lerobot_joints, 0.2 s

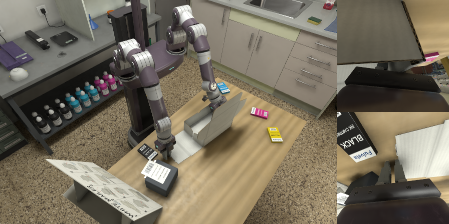R joints 12 47 22 82 -2 21 -9, 522 -292 15, 15 -4 -99, 3 100 -4, 15. L joints -16 25 63 60 -81 18 87, 558 117 30, 52 17 -84, 2 98 21, 25. Torso joints 745. Base. Camera 977 -658 993, -51 43 -74, 65 76 -1
{"right_j1.pos": 12.2, "right_j2.pos": 46.6, "right_j3.pos": 21.8, "right_j4.pos": 81.9, "right_j5.pos": -1.6, "right_j6.pos": 20.8, "right_j7.pos": -9.1, "right_grip.pos": 16, "left_j1.pos": -15.8, "left_j2.pos": 25.5, "left_j3.pos": 63.3, "left_j4.pos": 59.9, "left_j5.pos": -81.2, "left_j6.pos": 17.8, "left_j7.pos": 87.3, "left_grip.pos": 26, "t1.pos": 744.8, "forward.pos": 0.0, "left.pos": 0.0, "turn_left.pos": 0.0}

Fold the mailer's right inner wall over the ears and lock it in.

{"right_j1.pos": 11.9, "right_j2.pos": 44.9, "right_j3.pos": 21.4, "right_j4.pos": 82.8, "right_j5.pos": -0.7, "right_j6.pos": 22.3, "right_j7.pos": -9.7, "right_grip.pos": 17, "left_j1.pos": -16.2, "left_j2.pos": 26.5, "left_j3.pos": 66.5, "left_j4.pos": 55.9, "left_j5.pos": -84.0, "left_j6.pos": 18.9, "left_j7.pos": 90.0, "left_grip.pos": 23, "t1.pos": 743.8, "forward.pos": 0.0, "left.pos": 0.1, "turn_left.pos": 0.0}
